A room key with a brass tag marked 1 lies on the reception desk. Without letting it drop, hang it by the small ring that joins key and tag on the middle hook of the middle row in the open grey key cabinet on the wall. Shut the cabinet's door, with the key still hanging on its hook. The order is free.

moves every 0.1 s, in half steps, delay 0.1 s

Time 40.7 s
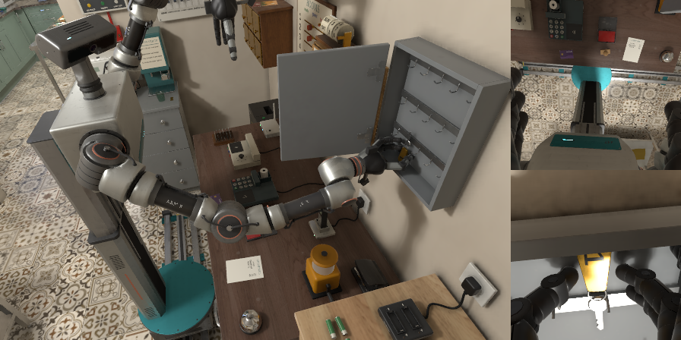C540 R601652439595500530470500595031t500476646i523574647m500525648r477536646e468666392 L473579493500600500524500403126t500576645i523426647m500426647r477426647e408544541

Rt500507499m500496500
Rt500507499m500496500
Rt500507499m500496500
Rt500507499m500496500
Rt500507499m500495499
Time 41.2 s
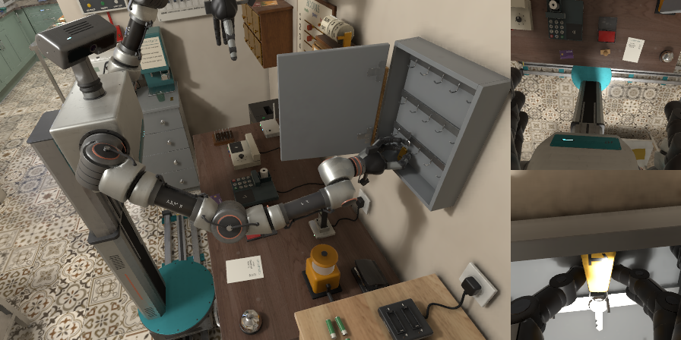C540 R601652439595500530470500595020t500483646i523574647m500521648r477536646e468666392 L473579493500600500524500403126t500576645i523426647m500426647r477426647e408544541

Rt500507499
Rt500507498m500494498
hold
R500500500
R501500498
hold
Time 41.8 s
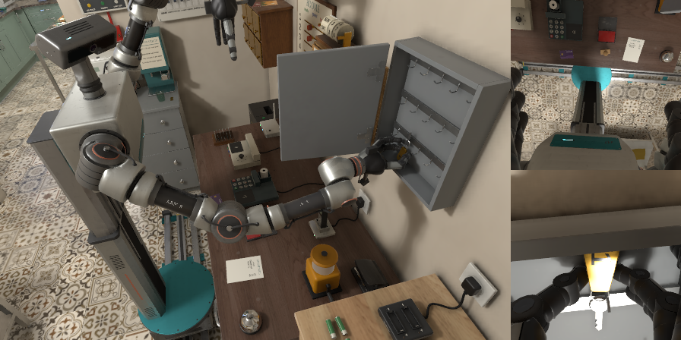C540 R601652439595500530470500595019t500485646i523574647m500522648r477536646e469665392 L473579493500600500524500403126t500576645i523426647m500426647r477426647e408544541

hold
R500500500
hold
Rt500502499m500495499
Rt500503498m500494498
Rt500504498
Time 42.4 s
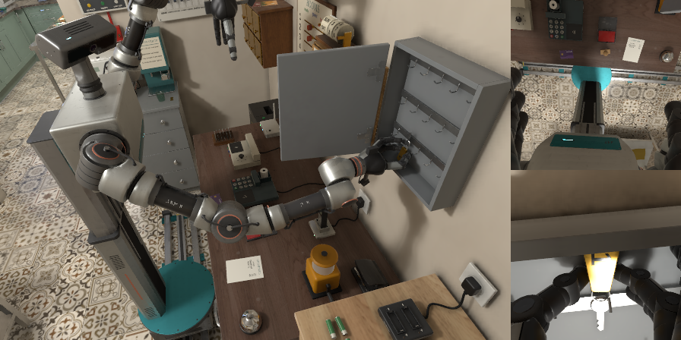C540 R601652439595500530470500595019t500485646i523574647m500522648r477536646e469665392 L473579493500600500524500403126t500576645i523426647m500426647r477426647e408544541

Rt500506497
Rt500508497
Rt500508497
Rm500494499
hold
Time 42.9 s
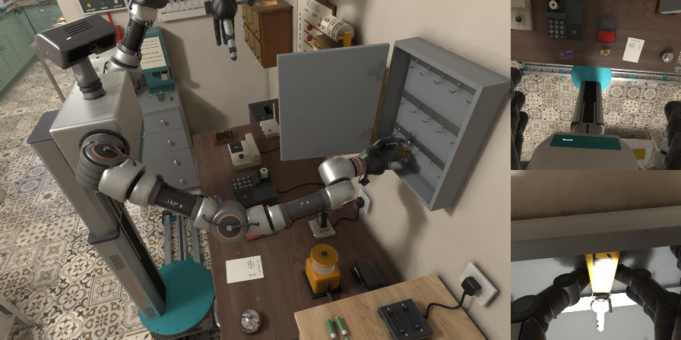C540 R601652439595500530470500595018t500487645i523574647m500523648r477536646e469665392 L473579493500600500524500403126t500576645i523426647m500426647r477426647e408544541

hold
hold
R500500497
R501498496
R502498494
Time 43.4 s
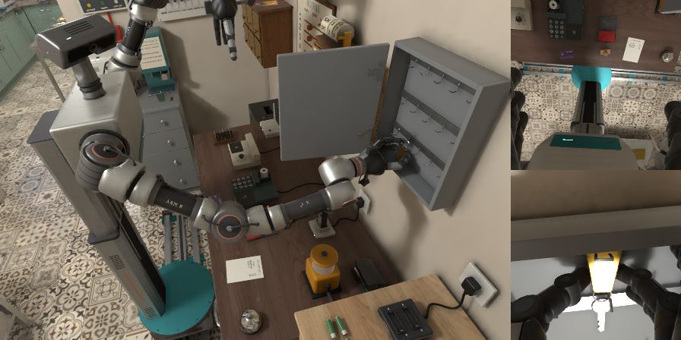C540 R601652439595500530470500595018t500488644i523574647m500524648r477536646e469665391 L473579493500600500524500403126t500576645i523426647m500426647r477426647e408544541

R501496493
R501496493
R501498493
Re503488487
R500500500
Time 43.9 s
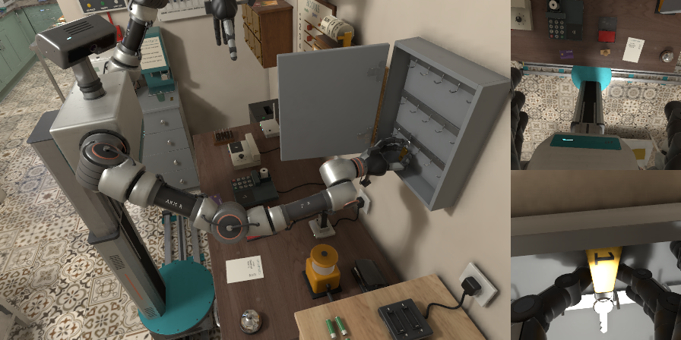C540 R601651437595500530470500595018t500488644i523574647m500524649r477536646e469663389 L473579493500600500524500403126t500576645i523426647m500426647r477426647e408544541

hold
hold
R497500497
R494498495
R485498493500498500500
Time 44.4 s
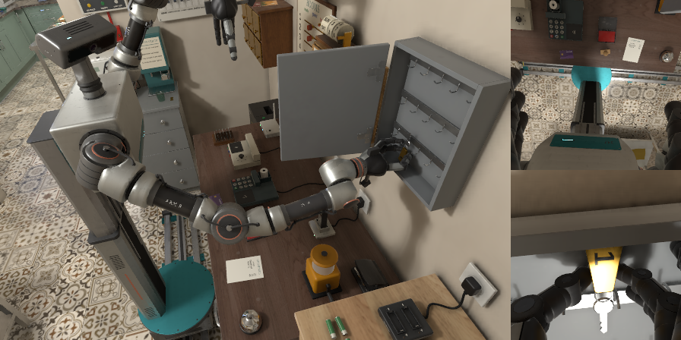C540 R601651437595500530470500595018t500488644i523574647m500524649r477536646e469663389 L473579493500600500524500403126t500576645i523426647m500426647r477426647e408544541

R474498491
R465496489
R462494486499500502500
R469474481495494509500
R481452476491488516500
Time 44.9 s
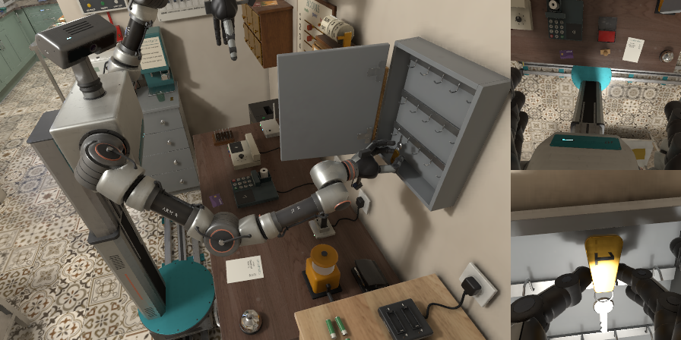C540 R592649433595503532468501595018t500488644i523574647m500524649r477536646e463671385 L473579493500600500524500403126t500576645i523426647m500426647r477426647e408544541

R491436471490484521500
R496430471489482525500
R498426472488480527500
R499426476488480527500
R506426481491482523500
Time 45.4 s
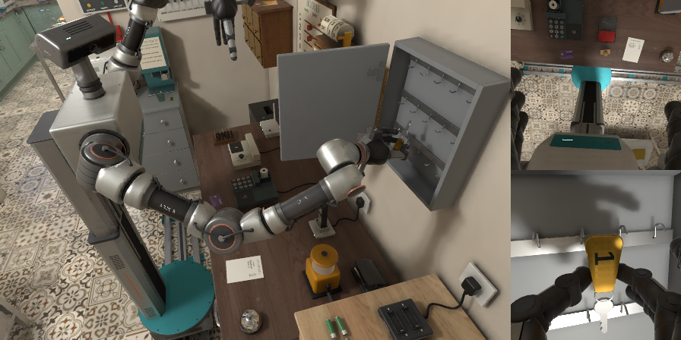C540 R591631426584528546452502588018t500488644i523574647m500524649r477536646e471652377 L473579493500600500524500403126t500576645i523426647m500426647r477426647e408544541

R512430486490486521500
R512444495493490515500
R510460501495494509500
R507480501
R503494500499500502500
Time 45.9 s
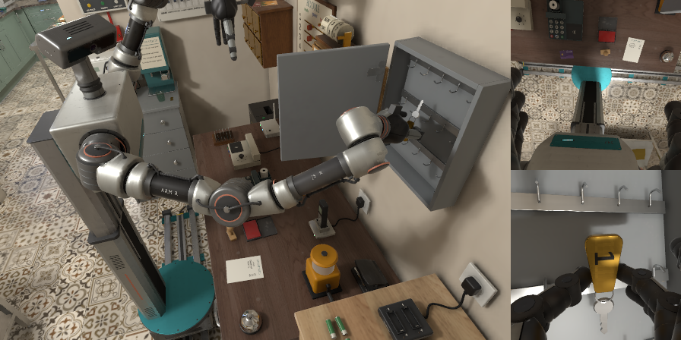C540 R593618424576540551444500583018t500488644i523574647m500524649r477536646e476634382 L473579493500600500524500403126t500576645i523426647m500426647r477426647e408544541

hold
hold
R507500501
R516502503499500502500
R522502505
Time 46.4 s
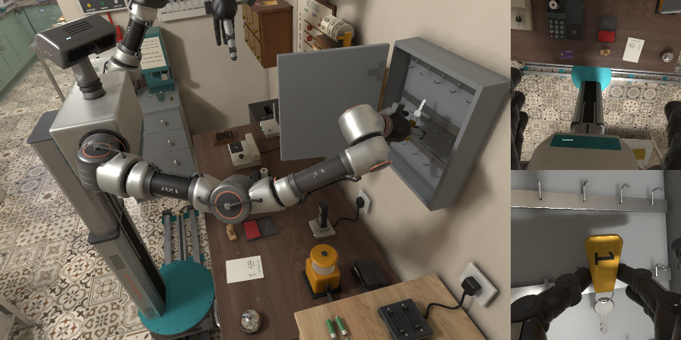C540 R595618424576541551444501583018t500488644i523574647m500524649r477536646e477632383 L473579493500600500524500403126t500576645i523426647m500426647r477426647e408544541

R523504504500500503500
R516504503
R510506503
R507504501
R506506500
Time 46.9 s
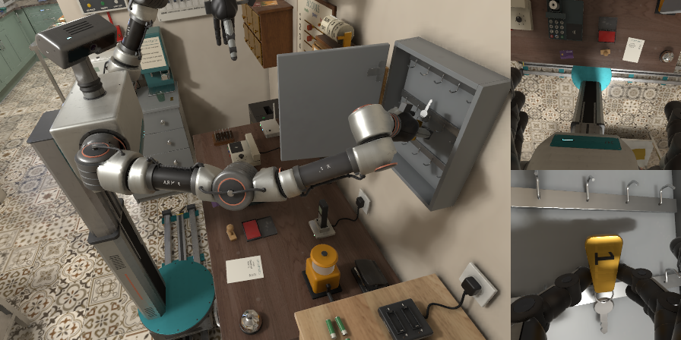C540 R599620425575542551444500583018t500488644i523574647m500524649r477536646e479627388 L473579493500600500524500403126t500576645i523426647m500426647r477426647e408544541

R507506501
R507506504
R506504502501500496500
R506506500502500494500
R506508500504500493500
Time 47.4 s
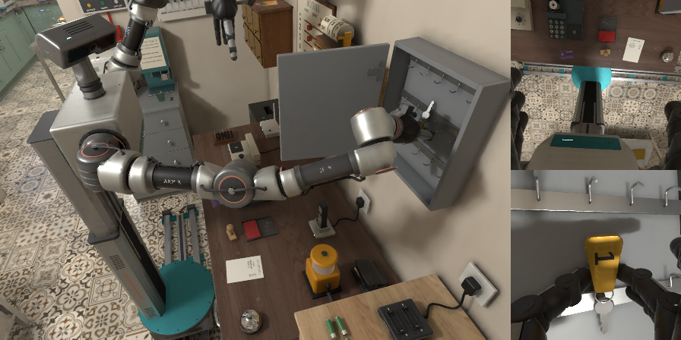C540 R601621426576539551444500583018t500488644i523574647m500524649r477536646e479627389 L473579493500600500524500403126t500576645i523426647m500426647r477426647e408544541

R507508501505500491500
R506506502505500488500
R507506504507500485500
R507504504511500478500
R507506504513500472500
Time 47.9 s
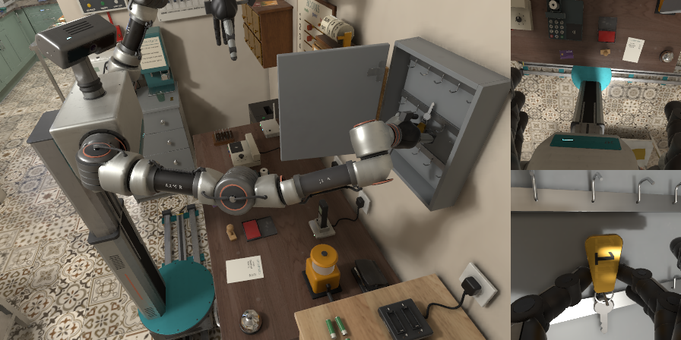C540 R603623427580526554444502583018t500488644i523574647m500524649r477536646e478636390 L473579493500600500524500403126t500576645i523426647m500426647r477426647e408544541

R507506504514500468500
R507506504515500470500
R506504500508502481500
R502502501504502493500
hold
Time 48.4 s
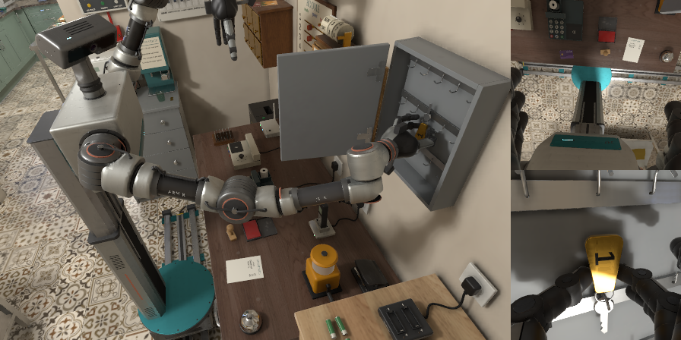C540 R605623427584504555445505583018t500489644i523574647m500524649r477536646e477646394 L473579493500600500524500403126t500576645i523426647m500426647r477426647e408544541

hold
Rt500499501
R500500500m500495499
Rt500498501
hold
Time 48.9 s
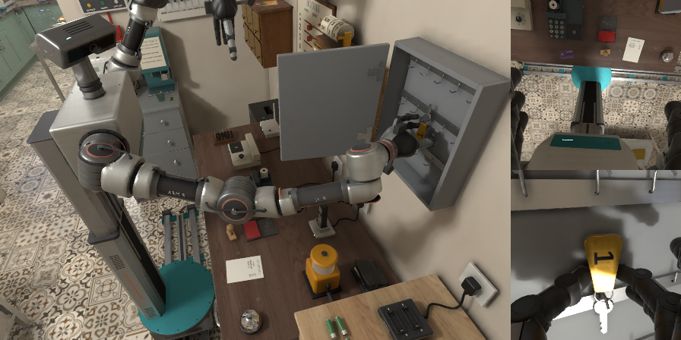C540 R604623427584504555445505583019t500487645i523574647m500524649r477536646e477646394 L473579493500600500524500403126t500576645i523426647m500426647r477426647e408544541

Rt500498501
Rm500495499
Rt500499501
hold
Rt500500501m500495499
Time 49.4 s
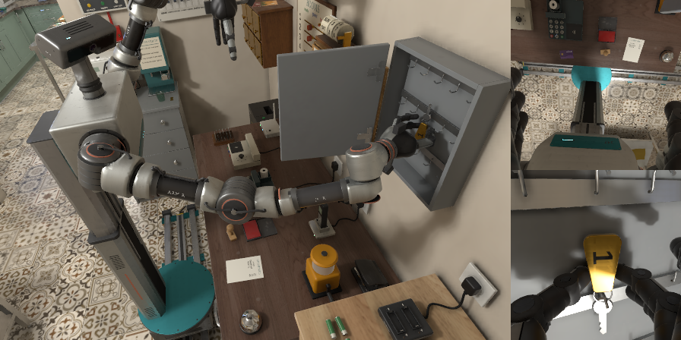C540 R604623427584504555445505583019t500487645i523574647m500524649r477536646e476646394 L473579493500600500524500403126t500576645i523426647m500426647r477426647e408544541

Rt500501500
hold
Rt500500499
hold
Rt500499499
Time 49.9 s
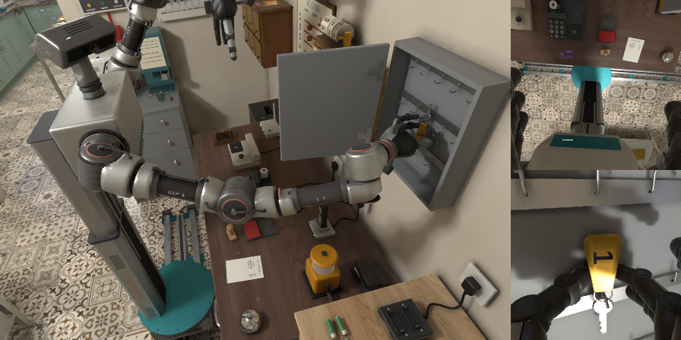C540 R604623427584504555445505583019t500487645i523574647m500524649r477536646e477646394 L473579493500600500524500403126t500576645i523426647m500426647r477426647e408544541

R500500500
hold
Rt500501500
R500502500497506503500
R497502500497508503500
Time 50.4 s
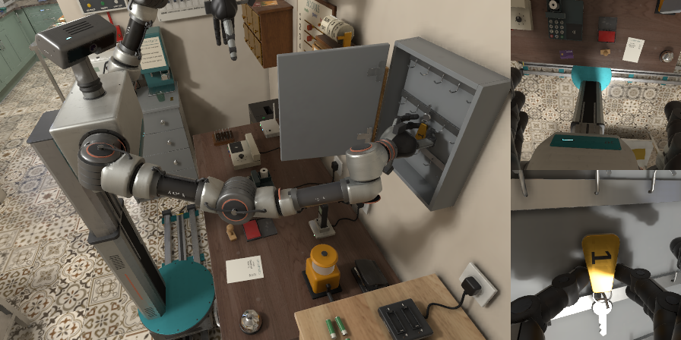C540 R604623427585505553447505584019t500486645i523574647m500523649r477536646e476647393 L473579493500600500524500403126t500576645i523426647m500426647r477426647e408544541

R497500500
hold
hold
hold
hold
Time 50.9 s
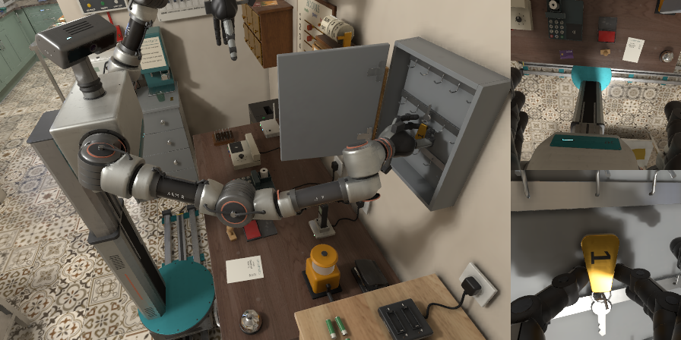C540 R604624427585506552448505585020t500485645i523574647m500522648r477536646e476648392 L473579493500600500524500403126t500576645i523426647m500426647r477426647e408544541

R500498500
R500498500499502502500
R500498503499504504500
R499498504499506504500
R497500503500506503500
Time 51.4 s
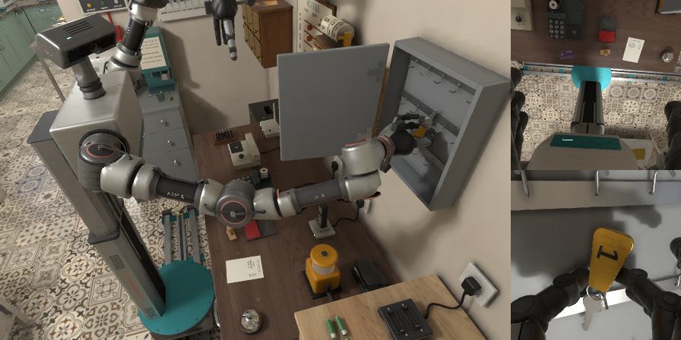C540 R604623427587508549450505587015t500486645i523574647m500519648r477536646e476647391 L473579493500600500524500403126t500576645i523426647m500426647r477426647e408544541

hold
R500500500
hold
hold
hold
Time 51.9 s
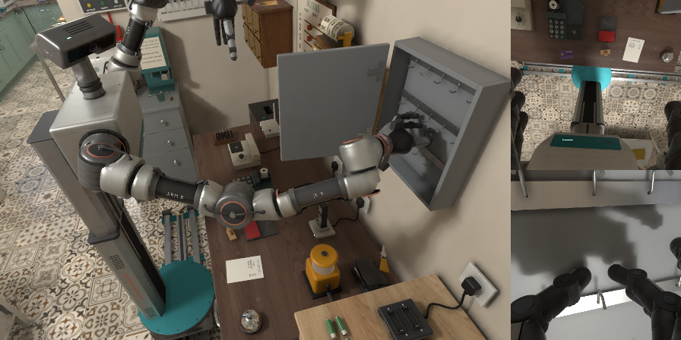C540 R604623428587508548452504587015t500486645i523574647m500519648r477536646e476648391 L473579493500600500524500403126t500576645i523426647m500426647r477426647e408544541

hold
hold
hold
hold
R481500489
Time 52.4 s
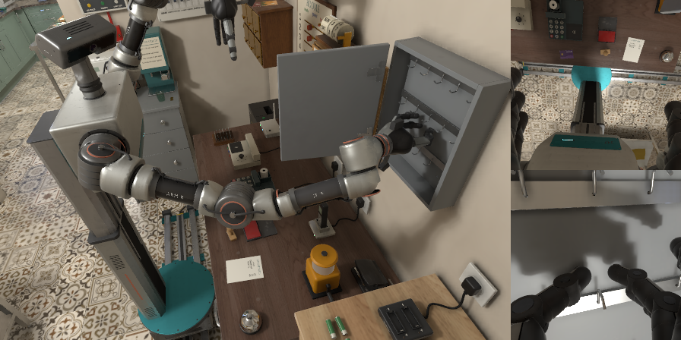C540 R604623428587508548452504587015t500486645i523574647m500519648r477536646e476648391 L473579493500600500524500403126t500576645i523426647m500426647r477426647e408544541

R456502478
R435504468499500502500
R419506465499500504500
R412522470496502515500
R413538479492504525500
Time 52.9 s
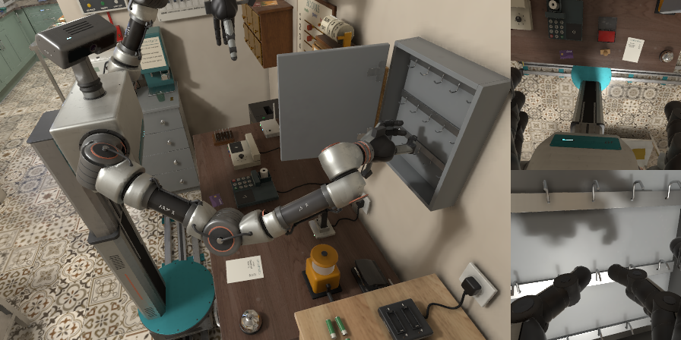C540 R586626420588513546453503588015t500487645i523574647m500519648r477536646e466658372 L473579493500600500524500403126t500576645i523426647m500426647r477426647e408544541

R418548485488504532500e461512438
R421554488487504537500
R423558489487506537500
R424558488487506537500
R425558489488506539500
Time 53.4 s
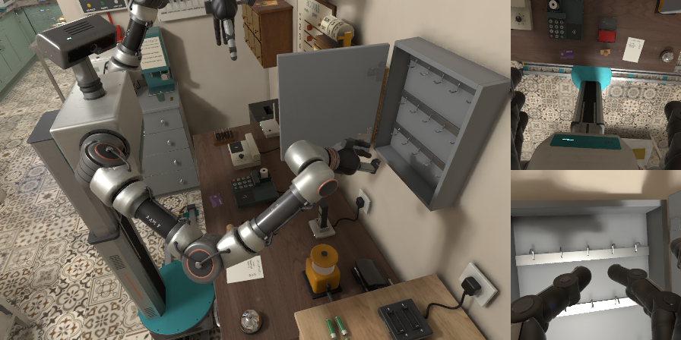C540 R564641416581544538458500591015t500487645i523574647m500519648r477536646e457660357 L473579493500600500524500403126t500576645i523426647m500426647r477426647e408544541

R427558490488508539500
R430562493486508538500
R431564494486506538500
R434564497489506538500
R436566498489506538500
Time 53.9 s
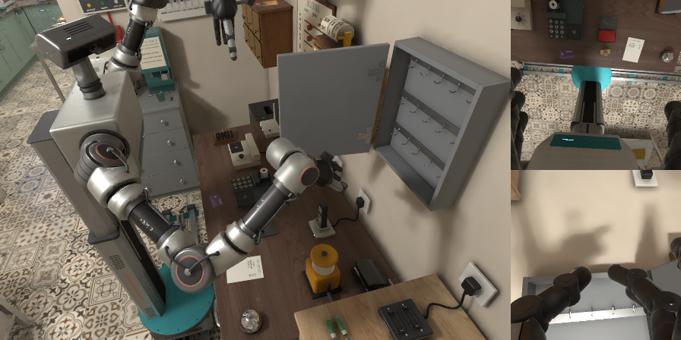C540 R547656414566570527464498593015t500487645i523574647m500519648r477536646e454658352 L473579493500600500524500403126t500576645i523426647m500426647r477426647e408544541

R439568498488506539500
R440568499486508538500
R441570502486508538500
R442572503488506539500
R445570503489506538500
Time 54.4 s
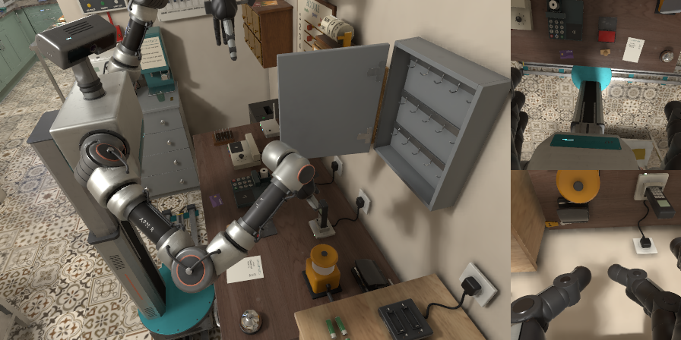C540 R528678413536592512472498596015t500487645i523574647m500519648r477536646e453659353 L473579493500600500524500403126t500576645i523426647m500426647r477426647e408544541

R446568502489508535500e504506511
R455556504488506529500e506492502
R467540501492504522500e507486498
R484520500e504492498
R494506500
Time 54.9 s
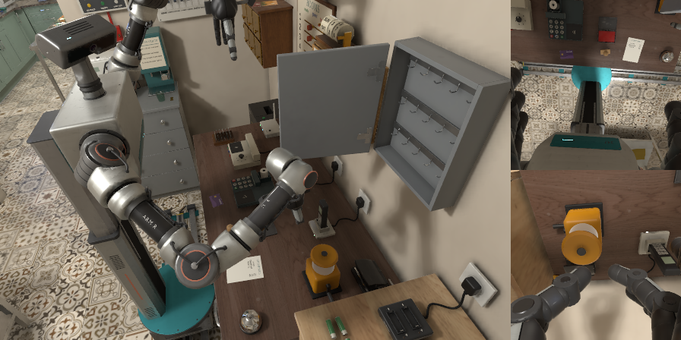C540 R517691413515599503477501597015t500487645i523574647m500519648r477536646e454659353 L473579493500600500524500403126t500576645i523426647m500426647r477426647e408544541

hold
hold
hold
Rt500491503m500508502r500506501
Rt500474506m500525504r500518503
Rt500450504m500542502r500526502
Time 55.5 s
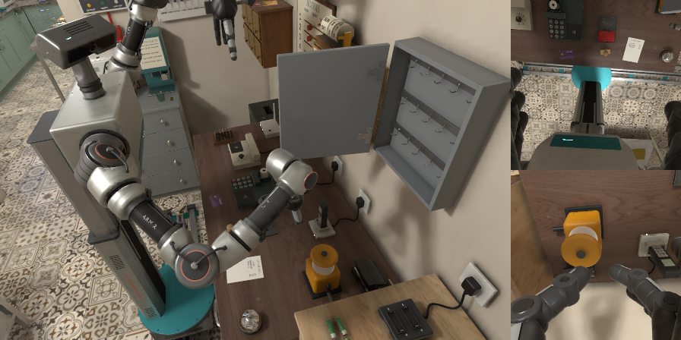C540 R517691413515599503477500597029t500480647i523574647m500527650r477542648e454659353 L473579493500600500524500403126t500576645i523426647m500426647r477426647e408544541

Rt500449499m500543498r500532499
Rt500458494m500531495
Rt500474493m500519495
Rt500486496
Rt500494498
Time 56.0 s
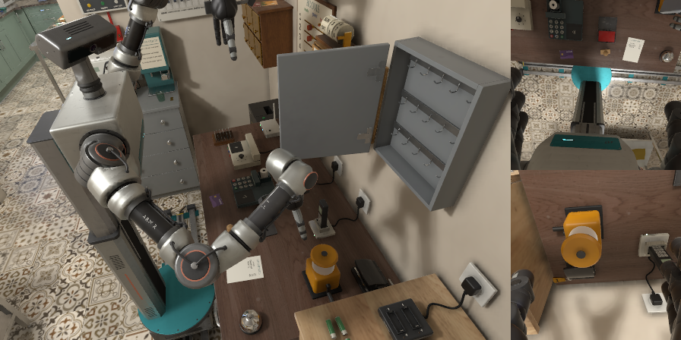C540 R517691413515599503477500597125t500428646i523574647m500571647r477573647e454659353 L473579493500600500524500403126t500576645i523426647m500426647r477426647e408544541

R501500498
R518506491
R542514481
R570522470
R589526463
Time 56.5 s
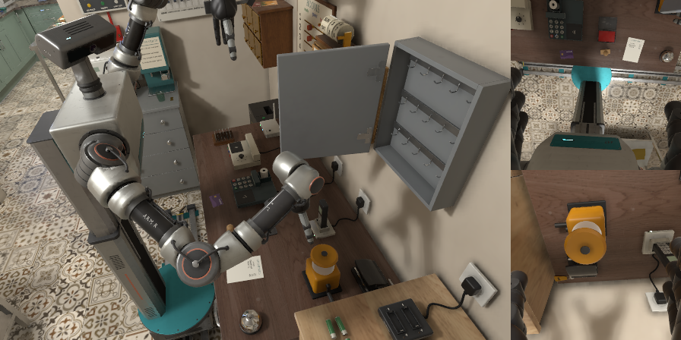C540 R526693409515599503477500597126t500425645i523574647m500574647r477574647e456658355 L473579493500600500524500403126t500576645i523426647m500426647r477426647e408544541

R596530458
R600530456
R600530456500500497500
R599528458
R584524463
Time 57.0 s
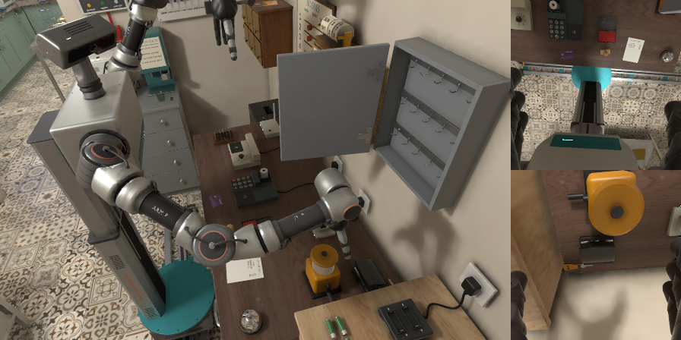C540 R552702398514599504476499597126t500425645i523574647m500574647r477574647e466653368 L473579493500600500524500403126t500576645i523426647m500426647r477426647e408544541

R563520472
R537512484
R514502493
R503498500500500497500
hold
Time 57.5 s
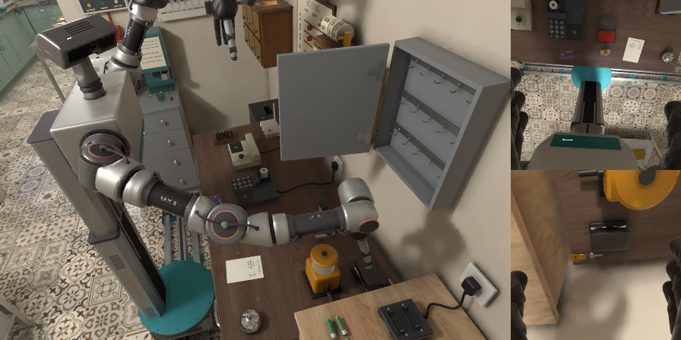C540 R561704394515599504476500597126t500425645i523574647m500574647r477574647e471649375 L473579493500600500524500403126t500576645i523426647m500426647r477426647e408544541

R500500500
R500502497
R496502492500502500500 B500500502
R495500485 B500500505
R491498479500502500500 B500500508
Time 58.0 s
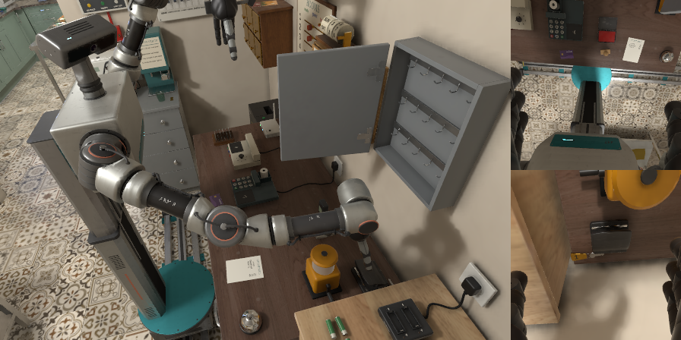C540 R561705394515599504477500597126t500425645i523574647m500574647r477574647e471649374 L473579494500600500524500403126t500576645i523426647m500426647r477426647e408544541

R489498472500504500500 B500500510
R487500468500506500500 B500500511
R486500461500506500500 B500500513
R484500455500506500500 B500500515
R482500450500506500500 B500500517
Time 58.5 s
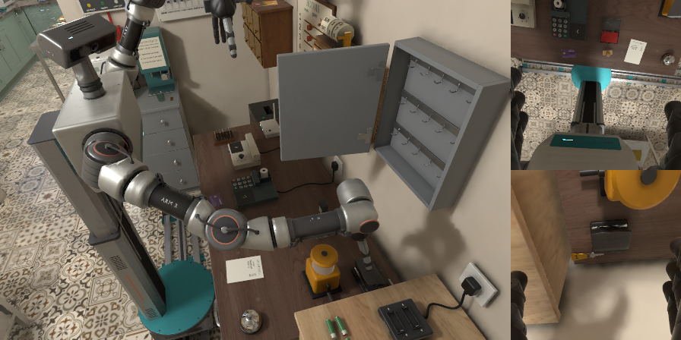C540 R561704394516599504477500597126t500425645i523574647m500574647r477574647e471650373 L472579498500600500528500404126t500576645i523426647m500426647r477426647e405544543

R479500448500508500500 B500500518
R477500444500508500500 B500500520
R477500441500508500500 B500500521
R477500438500508500500 B500500522
R475500437500510500500 B500500522
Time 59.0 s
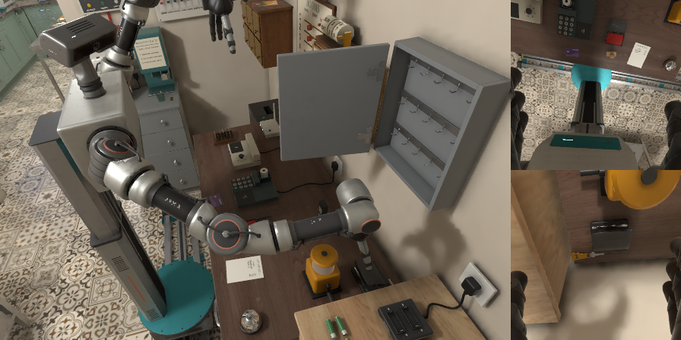C540 R561704394516599504477500597126t500425645i523574647m500574647r477574647e472652369 L469579508500600500536500407126t500576645i523426647m500426647r477426647e398544547

R475500434500510500500 B500500523
R473500433500510500500 B500500524
R473500433500510500500 B500500524
R473502433500508500500 B500500523
R475502434500508500500 B500500523
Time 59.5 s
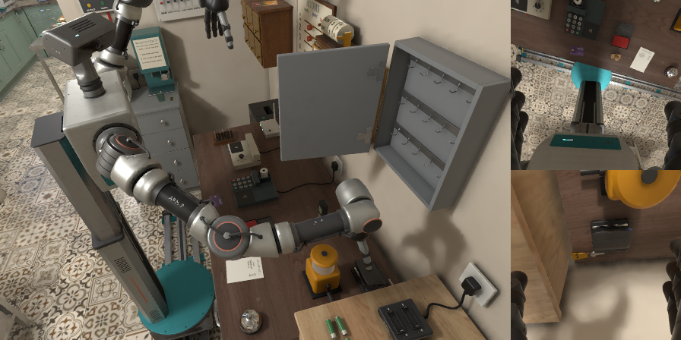C540 R561704394516599503477500597126t500425645i523574647m500574647r477574647e473651366 L465579518500600500544500410126t500576645i523426647m500426647r477426647e391544551

R475500437502510501500 B500500523
R475500440502510501500 B500500522
R477500441500508500500e471496463 B500500520
R478498445500506500500 B500500519
R479500448500506500500 B500500518
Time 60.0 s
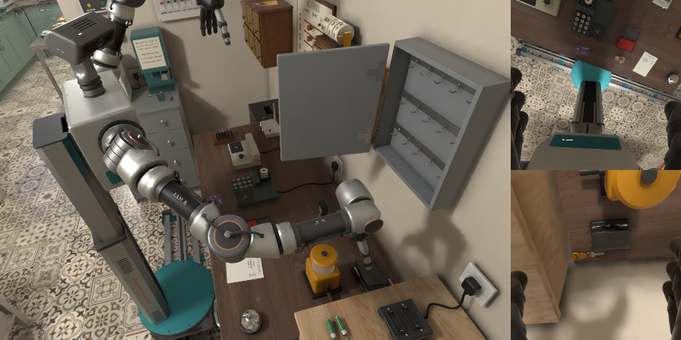C540 R561704394516599504477500597126t500425645i523574647m500574647r477574647e473649364 L460579526500600500551500414126t500576645i523426647m500426647r477426647e385544553

R482500453500508500500 B500500517
R484502457500506500500 B500500515
R487500463500504500500 B500500513
R489500467500504500500 B500500511
R489500475499504502500 B500500509
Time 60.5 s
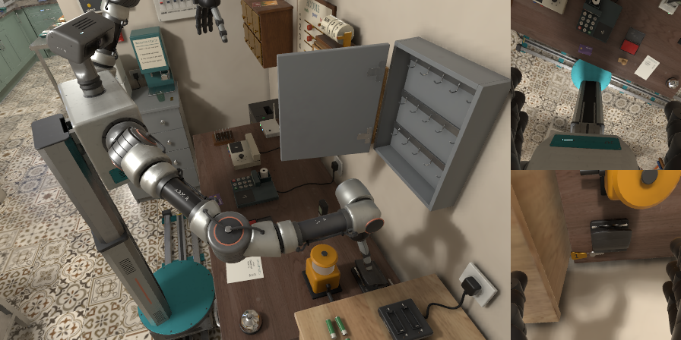C540 R561704394516599504477500597126t500425645i523574647m500574647r477574647e474645362 L457579532500600500556500417126t500576645i523426647m500426647r477426647e379544555

R491500482 B500500507
R495500488500502500500 B500500505
R498500493
hold
hold
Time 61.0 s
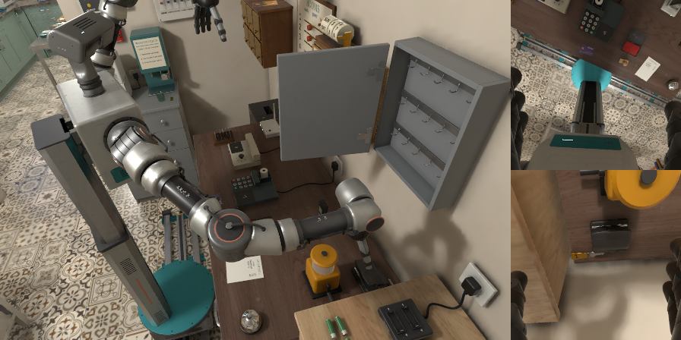C540 R561704394516599504477500597126t500425645i523574647m500574647r477574647e474644362 L456579534500600500557500418126t500576645i523426647m500426647r477426647e378544555

hold
R500498503501498498500
R501496508504494495500
R500492516508488488500e490480481
R498488524511482483500e481466470
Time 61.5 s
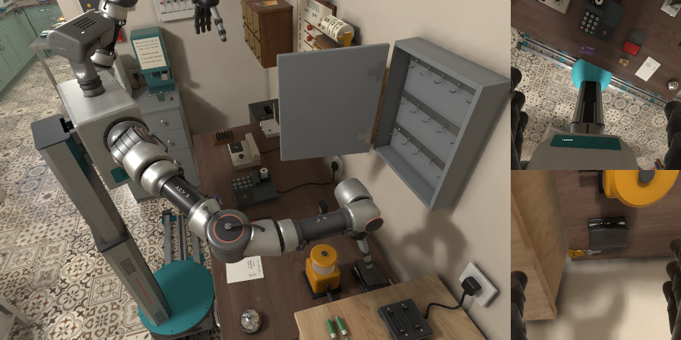C540 R561704395518598506474499596126t500425645i523574647m500574647r477574647e474643362 L456579534500600500557500418126t500576645i523426647m500426647r477426647e378544555

R493484533516480482500e476456466
R485480542520480480500e473448464
R476478550525480479500e473434464
R469478552527482481500
R464478548526490482500
